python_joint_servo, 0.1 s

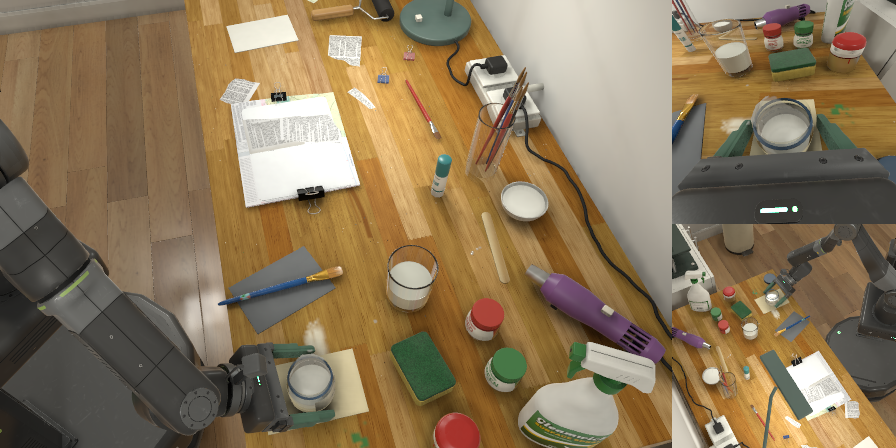R joints 95 51 84 88 44 56, 160 -597 28, 64 -55 -53, -65 -76 0, 92. Torso joints 356. Camera -77 -783 871, 48 30 -82, 53 -85 0
arm.servo_j([1.657, 0.894, 1.470, 1.538, 0.760, 0.979])
arm.gripper.move(0.092)
torso.move(0.356)

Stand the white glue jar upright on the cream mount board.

arm.servo_j([1.670, 0.870, 1.487, 1.523, 0.769, 0.987])
